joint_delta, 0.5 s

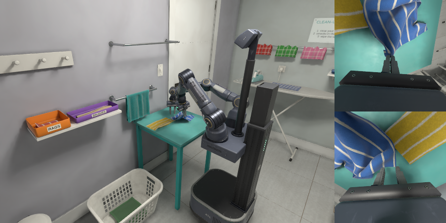R joints -4 77 34 45 -54 77 -108, 638 -31 49, 0 0 -100, 59 80 0, 30. L joints -16 48 7 93 -12 47 12, 465 -5 89, -8 -24 -97, -31 -91 26, 2. Torso joints 441. Base. Camera -467 1231 796, 62 -67 -40, -73 -68 1

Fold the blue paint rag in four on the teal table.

R509526506502480479509500 L500500500500500500500501 B500500500
